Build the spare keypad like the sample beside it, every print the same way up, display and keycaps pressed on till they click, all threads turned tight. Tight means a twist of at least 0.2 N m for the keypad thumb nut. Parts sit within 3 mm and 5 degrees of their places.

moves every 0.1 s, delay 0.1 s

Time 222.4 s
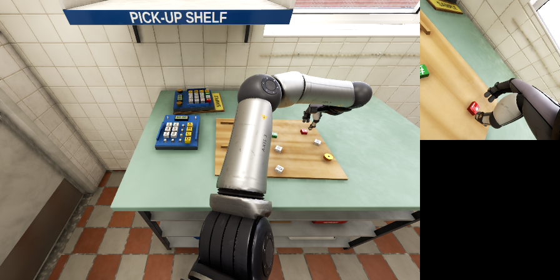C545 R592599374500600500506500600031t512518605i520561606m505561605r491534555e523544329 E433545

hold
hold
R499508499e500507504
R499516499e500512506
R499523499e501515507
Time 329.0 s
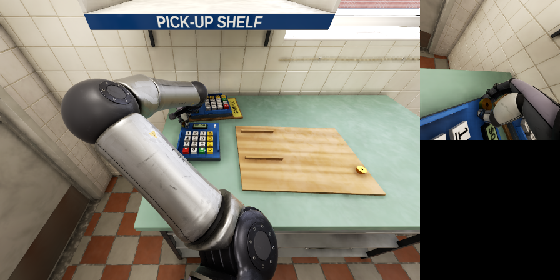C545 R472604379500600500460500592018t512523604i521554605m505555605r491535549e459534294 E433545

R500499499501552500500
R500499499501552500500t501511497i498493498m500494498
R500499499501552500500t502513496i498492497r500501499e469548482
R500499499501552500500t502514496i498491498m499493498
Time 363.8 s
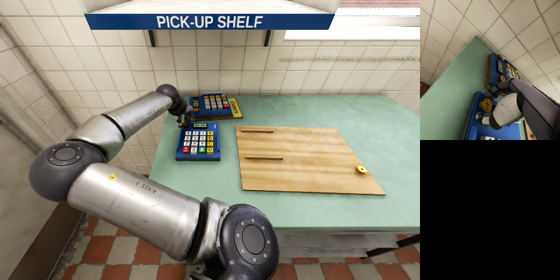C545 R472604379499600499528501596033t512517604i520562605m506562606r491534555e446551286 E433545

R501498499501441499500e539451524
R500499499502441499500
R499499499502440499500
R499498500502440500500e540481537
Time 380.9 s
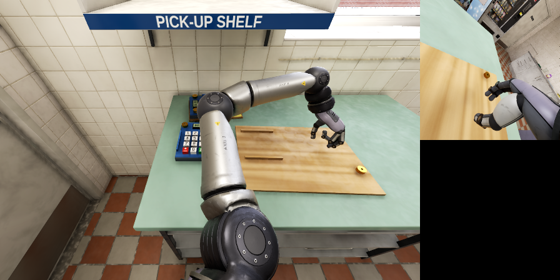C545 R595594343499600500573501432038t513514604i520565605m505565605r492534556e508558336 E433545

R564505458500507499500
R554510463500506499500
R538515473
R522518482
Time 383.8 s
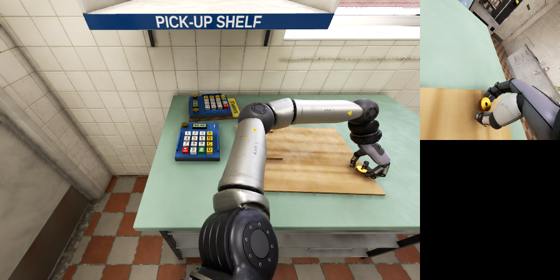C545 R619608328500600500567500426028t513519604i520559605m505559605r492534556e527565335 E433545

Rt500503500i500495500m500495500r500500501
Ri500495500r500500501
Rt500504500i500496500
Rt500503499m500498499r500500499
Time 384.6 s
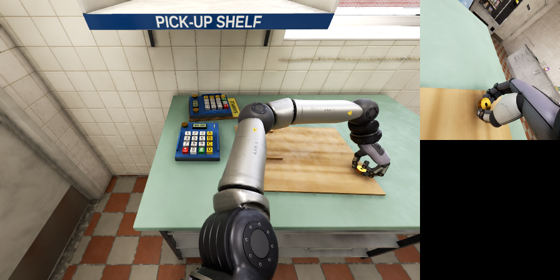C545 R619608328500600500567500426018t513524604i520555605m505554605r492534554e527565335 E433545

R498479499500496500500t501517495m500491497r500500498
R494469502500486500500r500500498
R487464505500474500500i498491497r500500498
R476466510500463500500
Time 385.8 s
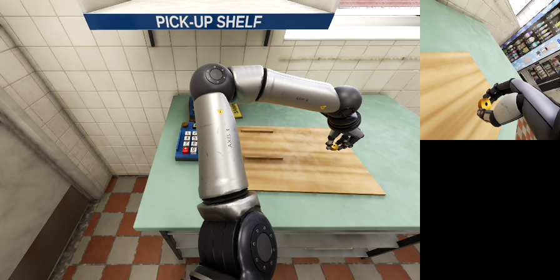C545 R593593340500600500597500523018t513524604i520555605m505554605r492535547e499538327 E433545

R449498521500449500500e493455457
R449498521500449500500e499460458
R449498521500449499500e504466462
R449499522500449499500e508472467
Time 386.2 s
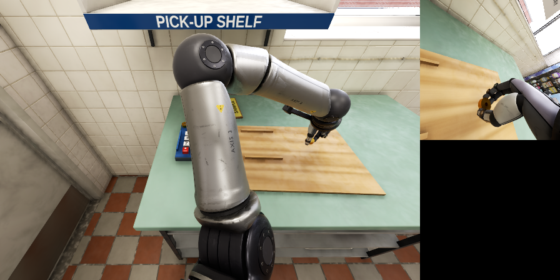C545 R577593346499600500571500570018t513524604i520555605m505554605r492536547e495524314 E433545

R449498522501449499500e506482478
R449499522501449500500e505491487
R449498522500449500500e501499497
R449499522500449500500e501502503
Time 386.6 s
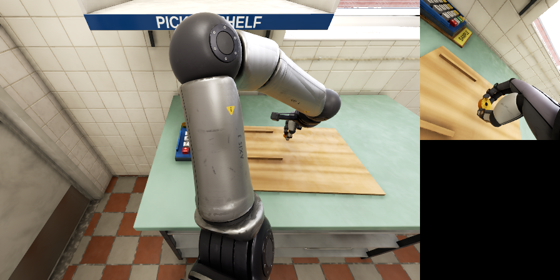C545 R561593353500600500525500597018t513524604i520555605m505554605r492536547e496517305 E433545

R449498522500449500500e502503505
R449499521500449500500e501506510
R449499521500449501500e502507510
R449499521500450501500e505506510
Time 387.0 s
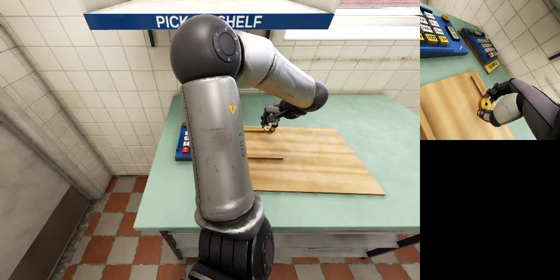C545 R546592360501600500471500596018t513524604i520555605m505554605r492536547e496518306 E433545

R449500522500450501500e508505509
R449499522501450501500e510505509
R450499521501449500500e510507512
R449499521501449500500e509510514
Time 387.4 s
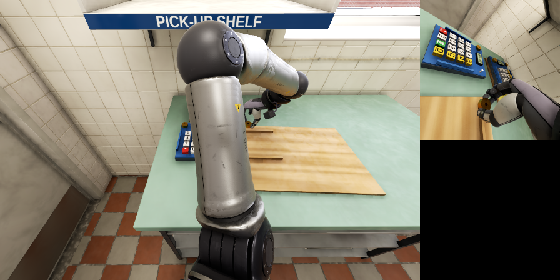C545 R530593367500600500426500567018t513524604i520555605m505554605r492536547e498519309 E433545

R449499521500450500500e508513517
R449500522500450500500e506516520
R451502521500451501500e505520523
R455505519500454501500e503523524
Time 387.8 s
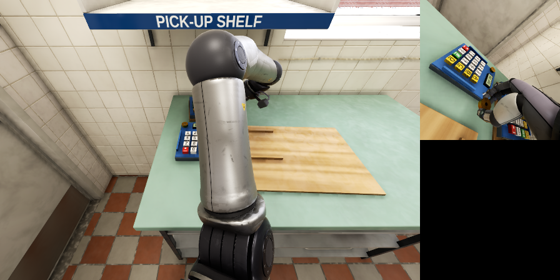C545 R513593375501600500401501512018t513524604i520555605m505554605r492536547e500524315 E433545

R461509516500460501500
R471514512501470500500
R481516507501481500500
R490513503
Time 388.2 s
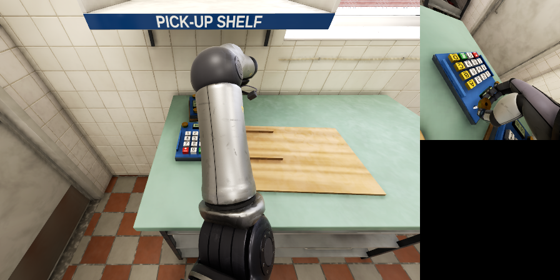C545 R503596379500600500403500478018t513524604i520555605m505554605r492536547e500530320 E433545

R496508501
hold
hold
hold
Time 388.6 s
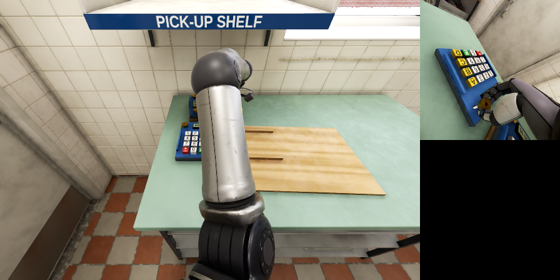C545 R501599379500600500404500472018t513524604i520555605m505554605r492536547e500532323 E433545

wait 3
R500499498
R501499498
hold
hold
Rt500517494i498490497m501492497r500501500
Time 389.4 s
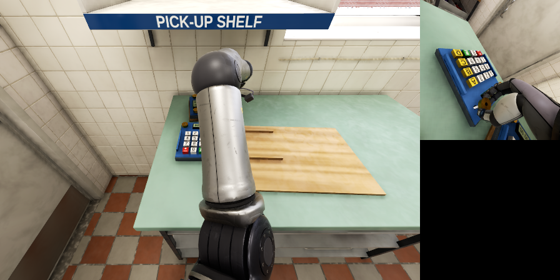C545 R502599379500600500404500473018t513524604i520555605m505554605r492536547e500532322 E433545

hold
hold
R499501499
R499503500
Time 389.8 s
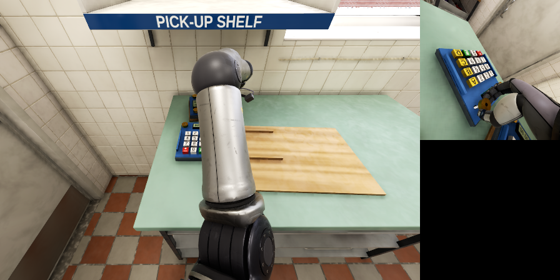C545 R502599379500600500404500473018t512524604i520554605m506554605r492537547e500532322 E433545

R499506500
R499506500
R499507499
R499507499
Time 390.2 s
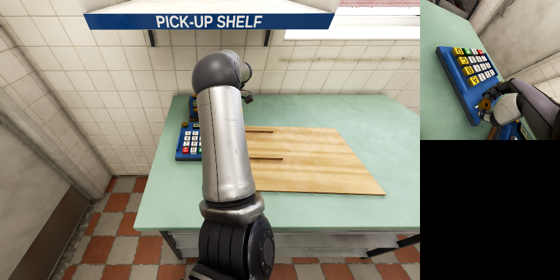C545 R502601379500600500404500473018t512523604i520554605m506554605r492537547e501532323 E433545

R500507499
R500508499t503518494i499492497m499492497
hold
Rt503512497i499495498m499495498
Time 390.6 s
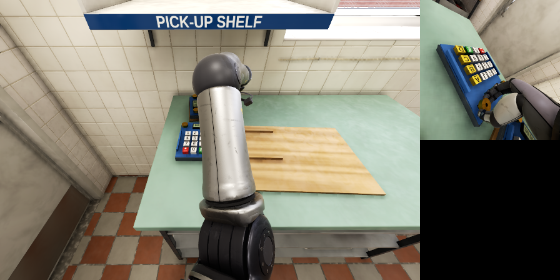C545 R502603379500600500404500473018t513524604i520554605m506554605r492537547e501533324 E433545

Rt502514496i499493498m500494498
Rt501516496i498492498m500493498
Rt501516495
Rt501517494i498491497m500492497
hold
R499500500500502500500t501516495m499493497
R499500500500504500500
R499499500500509500500t501515496i499492498
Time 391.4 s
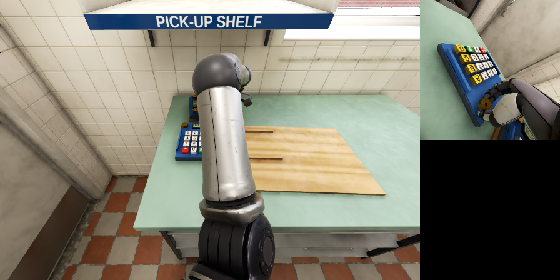C545 R502603379500600500404500473018t513523604i519555605m506554605r492537547e501533324 E433545

R499499500500513500500m500494498
R499499500500519500500e493493493
R499500499500525500500
R499500499500531500500m500495498
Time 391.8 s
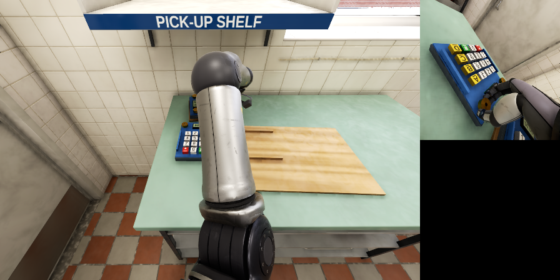C545 R501603379500600500401500487018t513523604i520554605m505554605r492537547e499531322 E433545

R499500500500536500500i499493498
R499500500500541500500e482486483
R499500500500546500500
R499500499500550500500
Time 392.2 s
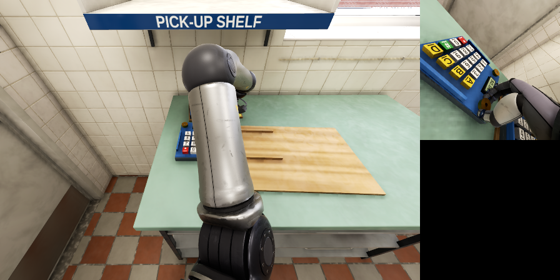C545 R501603379500600500402500519018t512523604i520554605m505554605r492537547e496528318 E433545

R499499499500552500500e467490476
R499499499500553500500
R500500500500554500500
R500500499500555500500
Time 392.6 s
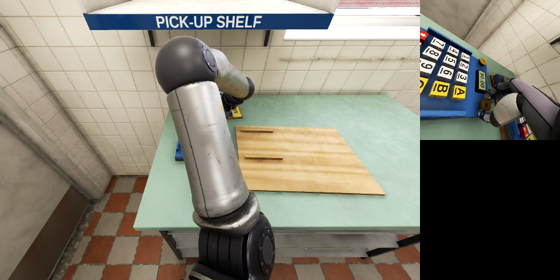C545 R501603379500600500430500571018t511523604i520554605m505554605r492537547e484523309 E433545

R500500499500555500500e454509475
R499500499501554500500
R499500499501554500500t504515495
R499499499501554500500e448532480
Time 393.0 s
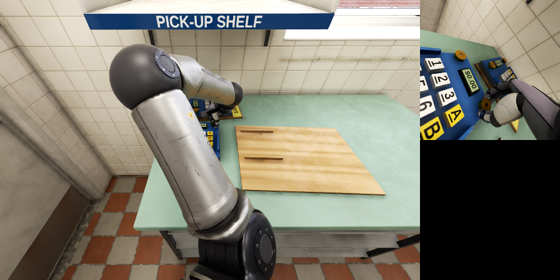C545 R502603379500600499474501597018t511523604i520554605m505554605r492537547e474525303 E433545

R499499499501554500500
R499499500501554500500e447556489
R499500500500554500500
R499500500500554500500
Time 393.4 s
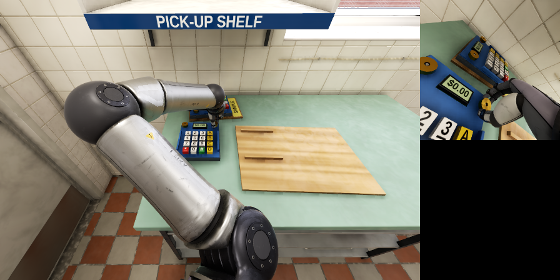C545 R502603379500600500530500595018t512524604i520554605m505555605r492537547e459536297 E433545

R499500500500554499500e473568506
R499500499500554499500
R499499499500554499500t505514496m500493498
R500499499500554499500e503541523
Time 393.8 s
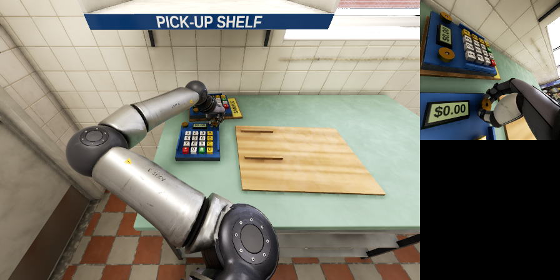C545 R502603380499600500576501564018t511524604i520554605m505555605r492537547e449556298 E433545

R500499499500552499500
R500499499500548499500
R500499499500544499500
R500499499500538500500
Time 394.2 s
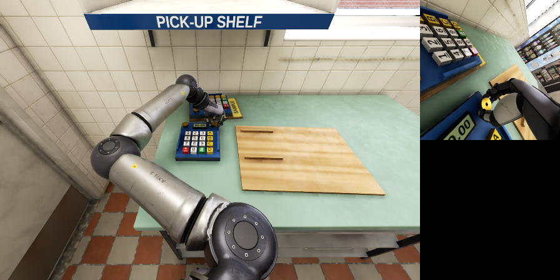C545 R502604379500600501599500515018t513524604i520555605m505555605r492537547e450566305 E433545

R500499500499533500500i498491497e518506524
R500499500499527500500
R500499500499522500500
R500499499500515500500
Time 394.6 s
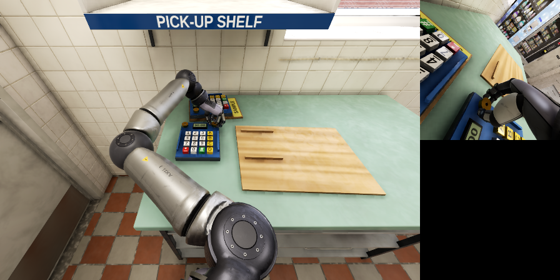C545 R502603379500600501597500475018t513524604i520555605m505555605r492537547e456569313 E433545

hold
hold
hold
hold
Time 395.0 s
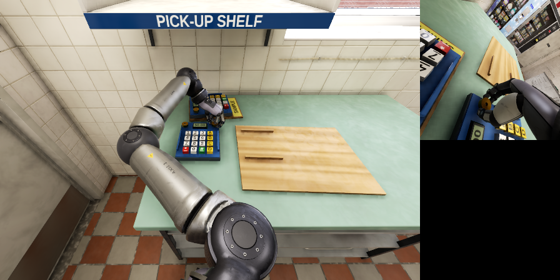C545 R502603379501600501594500465018t514524604i520555605m505554605r492537547e457569314 E433545

hold
R500499500500497501500t501507498i499496499m500497499
R500499500501494500500t499500500i500499500m500499500
R500499499502489500500t500499500i500502500m500501500
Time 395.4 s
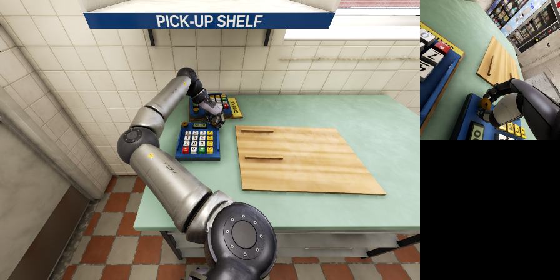C545 R502603379500600501594500467019t513523604i520555605m505555606r492537547e457568314 E433545

R500500499503484499500t500498500i500503500m500503500
R500500499504477499500t501497500i500504500m500504500e484501480
R500499498505471499500t500495500i500505500m500506500r500499502
R500499498506464500500r500499504e480498471
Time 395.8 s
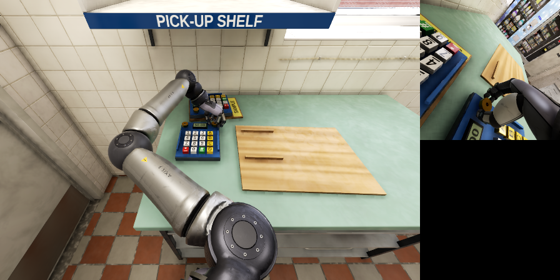C545 R502603379500600504599500484026t514520604i520559605m505558606r492537547e454568310 E433545

R500499497507458500500r500499504
R501499498507452501500r500499505
R501499498508447501500t499499500m501500499r500499504
R502498498507445502500r500499504e502447478
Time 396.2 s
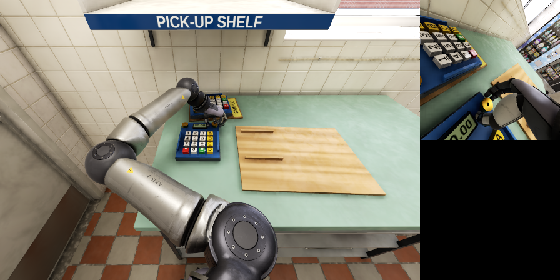C545 R502604379495599510596502529032t513517604i520562605m505562606r492535552e448566301 E433545

R503498498507444502500
R503498498505445502500e529431499
R503499499504445502500
R503499499503444501500e545448518
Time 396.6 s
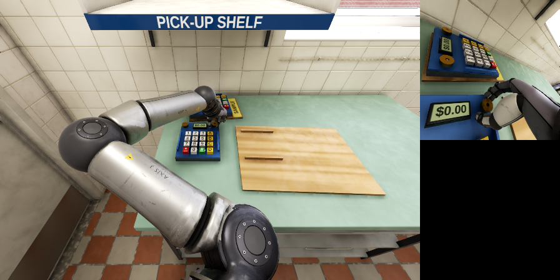C545 R502604379484598509558502582033t512517604i520562605m506562605r492534555e454543297 E433545

R502499500502443501500
R501499501502442500500
R500498501502441499500e547481532
R500498501502440498500
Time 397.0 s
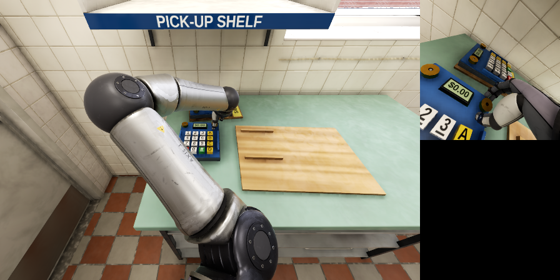C545 R502604379480598499501501600033t512517604i520562605m506562605r492534555e468531305 E433545

R500498500502440497500
R499499500503441496500e539500529
R499499499504441495500
R499499499505442495500
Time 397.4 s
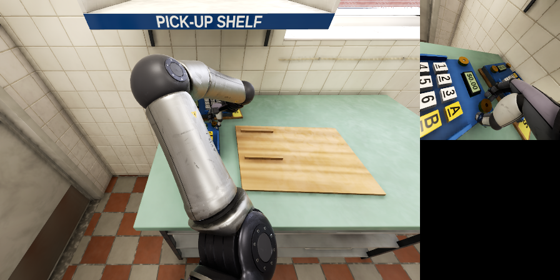C545 R501604379487599491442500581033t512517604i520562605m506562605r492534555e480530314 E433545

R499499499506443495500e527508521
R500499499507447496500
R500499498507451497500
R499499498507457498500e515509513
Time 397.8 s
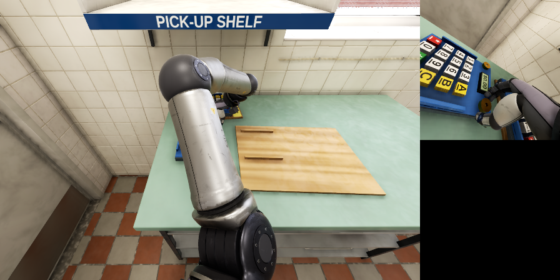C545 R502604379496600492409500541033t512517604i520562605m506562605r492534555e487532319 E433545

R499499498506462499500
R499500498505469499500
R500500499504476499500
R500499499503484500500
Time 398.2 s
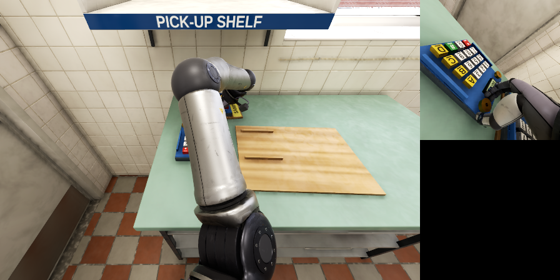C545 R502604379500600498400500502033t512517604i520562605m506562605r492534555e491534322 E433545

hold
hold
hold
hold
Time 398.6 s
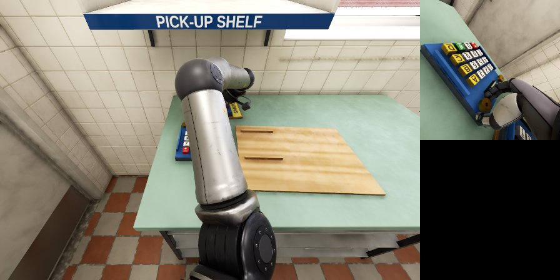C545 R502604379500600500400500492033t512517604i520562605m506562605r492534555e492535323 E433545

R499499499501502500500t500502500i500498500m500498500
R500499499500504500500t500504500i500496500m500496500
R500499499500508500500i500496500
R500499499500513500500t500504500i500496500m500496500
R500500499500518500500i500496500m500496500e491496494
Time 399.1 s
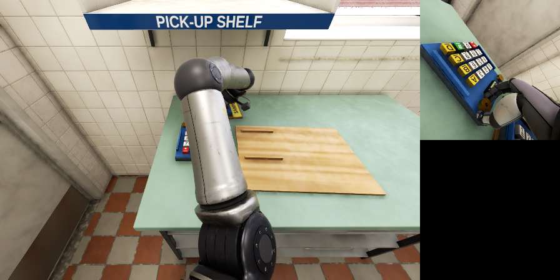C545 R502604379500600500400500495026t513520604i520559605m506559605r492534555e492534323 E433545

R499499499500523500500t500503500m500496500
R499499499500528500500t500501500i500500499m500501500
R499499499500532500500t501507498i500498499m500499499r500500499
R500499499500538500500t502513497i499495499m499496498r500500497e479492484
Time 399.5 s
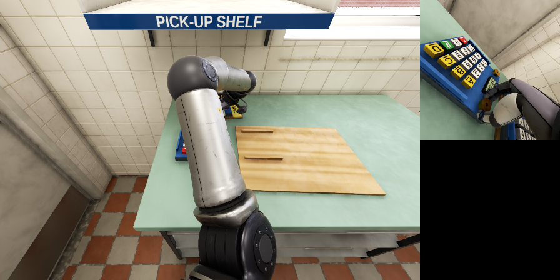C545 R502604379500600500401500517022t512521604i520555605m506556605r492534555e489533320 E433545

R500499499500542500500t501509498i499497500m500497499
R499499499500546500500t501509498i499496499m500496499
R499499499500549500500t501509498i499495499m500495499r500500498e466498477
R499499499500551500500t502510498r500500498
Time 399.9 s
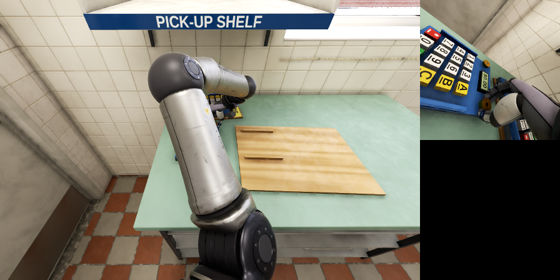C545 R502604379500600500421500561019t512523604i520554605m505555604r492534552e480529313 E433545

R500499499500551500500t502512497i500494499m500495499r500500498
R500499499500551499500r500500498e459511474
R500499499500551500500t502514496i499493498m500493498r500500498
R500499499501552500500t503515496r500501498
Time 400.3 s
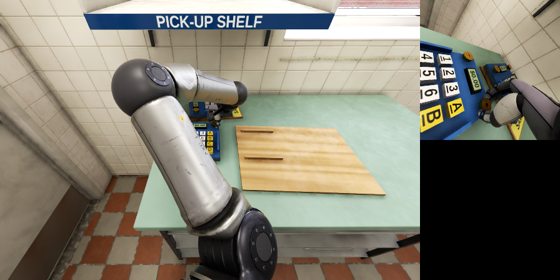C545 R502604379500600500458500591019t512523604i520554605m506555605r492534550e471530307 E433545

R500499499501552500500r500501498e460526477
R500499499501552500500
R499499499501551500500r500501499e462542485
R499499499501552500500
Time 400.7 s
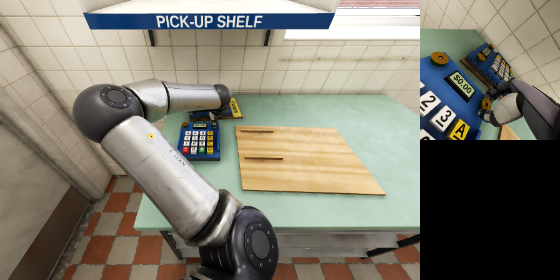C545 R502603379500600500518500598018t512524604i520554605m506555605r492535547e456540298 E433545

R499500499501552500500
R500499499501552500500e478558502
R500499499500552500500
R500499499500553500500
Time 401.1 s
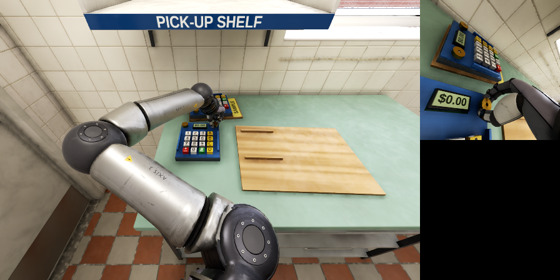C545 R502604379500600500561500579018t512524604i520554605m506555605r492536547e449553297 E433545

R500499499500553500500
R500499499501551499500e507531522
R500499499501549499500
R500499499501545499500
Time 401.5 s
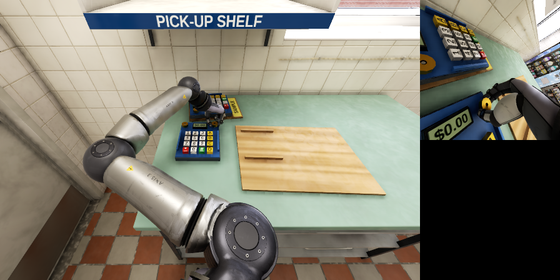C545 R502603379499600499593501536018t512524604i520554605m506555605r492536547e448565302 E433545

R500499499501541500500e517511527
R500499499501536500500
R500499499500531500500t502513496i499492498m499492497
R500499499500525500500
